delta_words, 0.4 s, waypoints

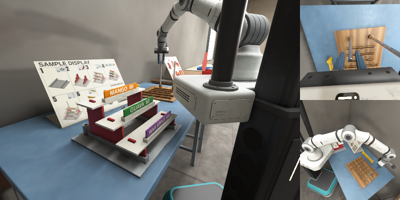R 94 71 1192, 0 100 0, 90 0 -44, 28. Base. Camera 1100, 0 32 95, 100 -1 0

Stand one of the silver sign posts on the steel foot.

R down 13 tipaway 0 close 6 B500500500
